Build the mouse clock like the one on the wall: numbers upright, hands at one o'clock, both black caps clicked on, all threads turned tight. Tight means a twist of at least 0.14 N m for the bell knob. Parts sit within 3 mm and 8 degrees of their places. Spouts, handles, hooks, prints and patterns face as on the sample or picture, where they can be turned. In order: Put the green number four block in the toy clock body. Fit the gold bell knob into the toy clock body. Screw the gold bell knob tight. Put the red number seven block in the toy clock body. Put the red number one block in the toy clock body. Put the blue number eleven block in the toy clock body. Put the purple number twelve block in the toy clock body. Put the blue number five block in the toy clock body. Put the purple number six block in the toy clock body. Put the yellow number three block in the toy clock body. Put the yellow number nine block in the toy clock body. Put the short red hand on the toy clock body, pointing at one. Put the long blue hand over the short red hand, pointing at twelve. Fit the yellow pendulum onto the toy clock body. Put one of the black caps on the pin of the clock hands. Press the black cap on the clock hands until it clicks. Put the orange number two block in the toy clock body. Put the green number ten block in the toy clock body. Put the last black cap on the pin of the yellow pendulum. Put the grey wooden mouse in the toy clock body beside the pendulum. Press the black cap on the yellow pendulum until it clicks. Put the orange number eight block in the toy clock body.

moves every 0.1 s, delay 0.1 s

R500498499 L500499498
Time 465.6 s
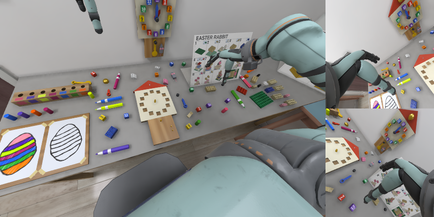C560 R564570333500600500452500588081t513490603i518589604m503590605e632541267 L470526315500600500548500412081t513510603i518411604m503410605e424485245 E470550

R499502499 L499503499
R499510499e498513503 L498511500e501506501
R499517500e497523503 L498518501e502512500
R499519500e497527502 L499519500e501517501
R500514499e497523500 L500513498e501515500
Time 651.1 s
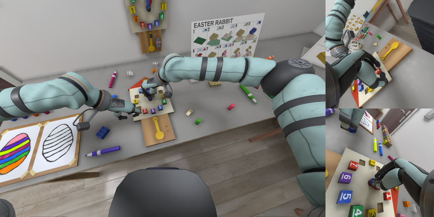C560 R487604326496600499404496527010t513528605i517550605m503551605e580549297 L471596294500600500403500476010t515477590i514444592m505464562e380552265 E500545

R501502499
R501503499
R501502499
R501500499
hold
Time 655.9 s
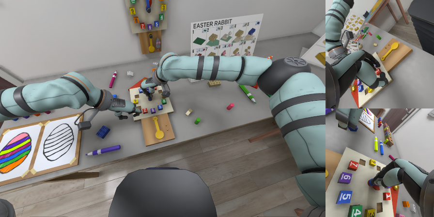C560 R487604327500600500404500528000t511534605i517540605m503541604e578548298 L471597295500600499403500476010t515477590i514444592m505464562e380553266 E500545

Rt502510497
hold
L500499499
R500499499
R500494499
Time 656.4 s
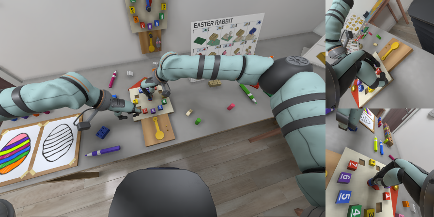C560 R487603326500600500404500528000t511535605i518541605m503542604e578548298 L471596294500600500403500476010t515477590i514444592m505464562e380552265 E500545

R499488499
R500484498
R501485498t502509497i499495498
R501491499t502510497i499494498m501498499
Rt503511496
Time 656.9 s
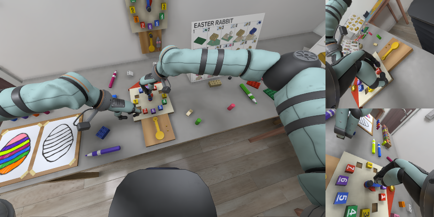C560 R487598326500600500404500528000t511537604i518542605m503542605e578544298 L471596294500600500403500476010t515477590i514444592m505464562e380552265 E500545

Rt503510496
Rt502509497
Rt502502499i500497499m500499500
Rt501502499i500498499
Rm499500500
hold
Rt501504498m500499499
R501498499
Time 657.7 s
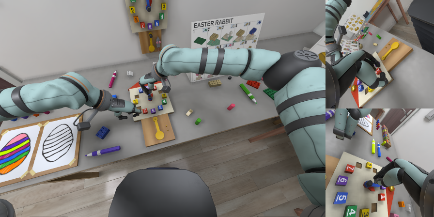C560 R487598326500600500404500528000t511536604i518542605m503543605e578544298 L471596294500600500403500476010t515477590i514444592m505464562e380552265 E500545

R501495499
R501493499
Rm500499500
Rt501504499
hold
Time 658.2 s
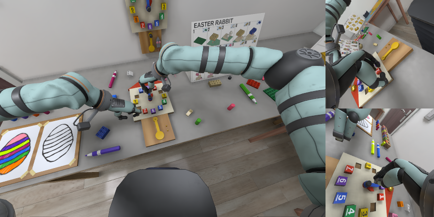C560 R487596326500600500404500528000t511536604i518542605m503543605e578543298 L471596294500600500403500476010t515477590i514444592m505464562e380552265 E500545

hold
B500499500
B502495498
B505487495
R503499499500500500500 B509478493
B512471490
B514464487
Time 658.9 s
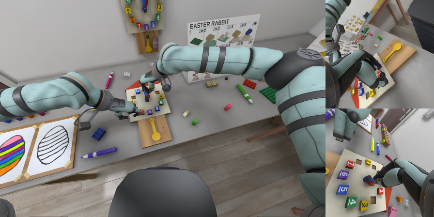C560 R488596326500600500404500528000t511536604i518542605m503543605e582543298 L472596295500600500403500476010t515477590i514444592m505464562e384553267 E500545

B516457485
B519451484
R501498499 B521446482
Ri500498500 B522442480
Rt501503499 B523438479
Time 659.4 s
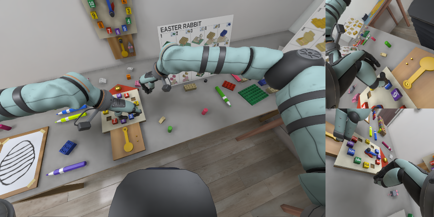C560 R487596326500600500404500528000t511536604i518542605m503543605e583543298 L472596294500600500403500476010t515477590i514444592m505464562e385552268 E500545

B524436478
B525435478
B525436478
B524437478
B523439479
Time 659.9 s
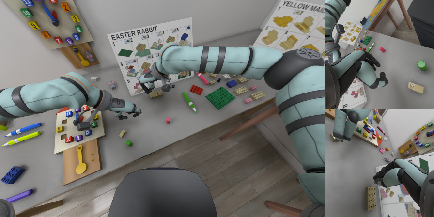C560 R487596326500600500404500527000t511536604i519542606m503543605e582543298 L471596294500600500403500476010t515477590i514444592m505464562e384552267 E500545

B522442480
B520446481
B518451483
B517457485
B514464488
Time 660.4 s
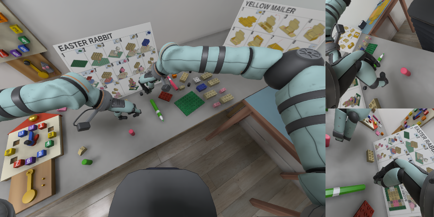C560 R486596326500600500404500527000t511536604i519542606m503543605e580543298 L471596294500600500403499476010t515477590i514444592m505464562e382552266 E500545

B511471490
B508479493
B506487496
hold
hold
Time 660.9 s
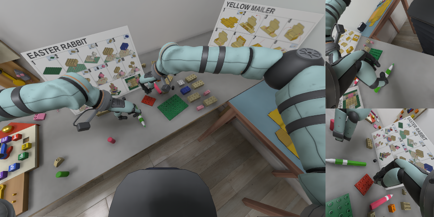C560 R486596326500600500404500527000t511536604i519542606m503543605e577543297 L471596294499600500403499476010t515477590i514444592m505464562e379552265 E500545

hold
hold
hold
Rt501504499
hold
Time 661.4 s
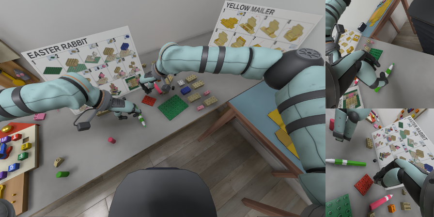C560 R487596326500600500404500527000t511536604i519542606m503543605e578543298 L471596294500600500403500476010t515477590i514444592m505464562e380552265 E500545

hold
hold
Lt500501501i500499501
Lt500506507i498492508
Lt500516513i497480513
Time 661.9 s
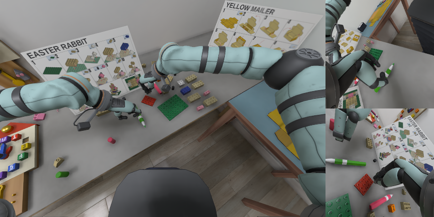C560 R487596326500600500404500528000t511536604i519542606m503543605e578543298 L471596294500600500403500476011t515477591i514443593m505464562e380552265 E500545

Lt501525512i499474510
Lt500525507i501477504
Li501489500
Lt498509499
Lt498504499i500498500
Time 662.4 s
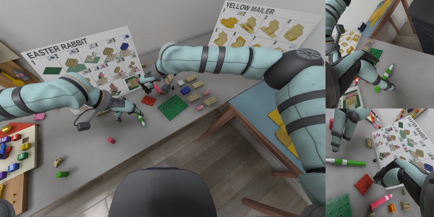C560 R487596326500600500404500528000t511536604i519542606m503543605e578543298 L471596294500600500403500476056t515507604i513413604m505464562e380552265 E500545

hold
R501498498 Lt499496501i500502501
R506494494 Lt499490501i500507501
R512489488 L501498500t500488501i500512501
R522489478 L504493506500495500500t500489500i500512500
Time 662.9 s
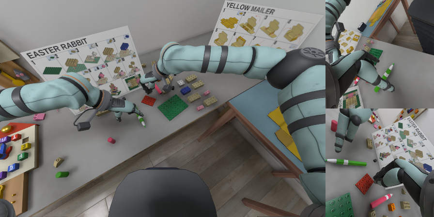C560 R489594324500600500404500528000t511536604i519542606m503543605e581541297 L471596294500600500403500476046t513501605i513420606m505464562e380552265 E500545

R531492469 L507489516500489500500t500491500i500511500
R536496464 L512490528500481500500t500490500i500511500
R536500463 L516492539501474501500t500489500i500511500
R532503467 L517495544501469501500t500491500i500504500
R526505473 L517497545501466500500t500493500i500505500
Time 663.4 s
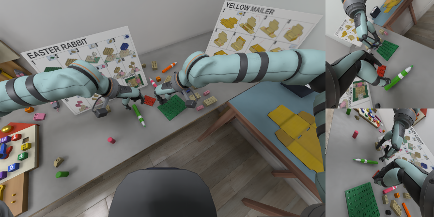C560 R506593306500600501404499528000t511536604i519542606m503543605e600538288 L478593311499600499420499440023t513486605i513436606m505464562e389553276 E500545

R518506481 L517498544501465500500t500499499i500506499
R510507489 L516498543501465500500i500502500
R504504495 L516498542501465500500t500498500i500502500
L516499542501465501500t500493499i500505499m500500499
L516499543502465501500t500501500i500501500m500500501
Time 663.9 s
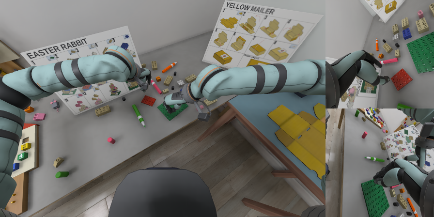C560 R511596301500600500404500528000t511536604i519542606m503543605e605540285 L487593335500600498473498404017t513482604i513441605m505464562e409552291 E500545

L516499543502465500500t500501500i500499500m500500501
L517501544501466500500t500502500
L517504544501467501500
L514511537502472501500
L511516528502478500500
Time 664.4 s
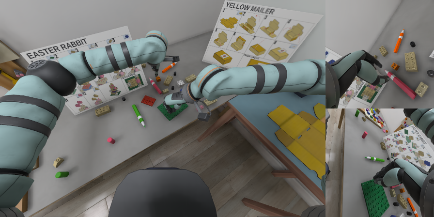C560 R511596301500600500404500528000t511536604i519542606m503543605e605539285 L495596359500600498533499406018t513482604i513440605m505464563e437551300 E500545

L505517515501486500500
L501515505501493500500
L499509500
hold
L499499498501500500500
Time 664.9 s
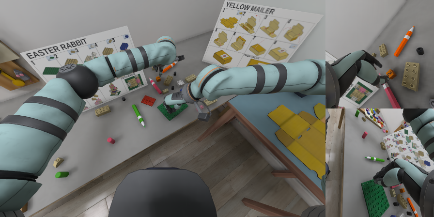C560 R511596301500600500404500527000t511536604i519542606m503543605e605539285 L497602363500600499546499411018t513482604i513440605m505464563e446554299 E500545

hold
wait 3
R499499499 L498498499
R498499499
hold
L499498498
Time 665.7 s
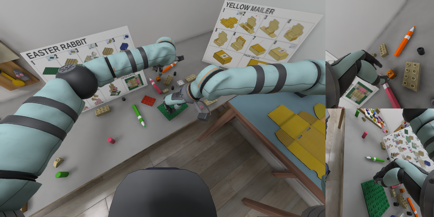C560 R511596301500600500404500528000t511536604i519542606m503543605e605540285 L497602363500600500546500411018t513482604i513440605m505464563e445554299 E500545

hold
hold
L499506499
L499513499
L499517499
L499517500
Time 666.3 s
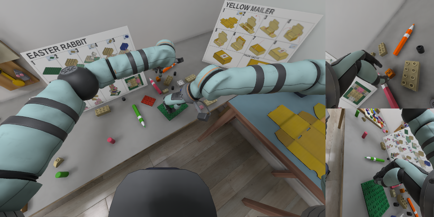C560 R511596301500600500404500527000t511536604i519542606m503543605e605540285 L497607363500600500546500411018t513482604i513440605m505464563e446557299 E500545

L500513499
L500509498t500498500i500502500
L499506498t500496500i500505500
L499502499
L499500499t500496500i500505500
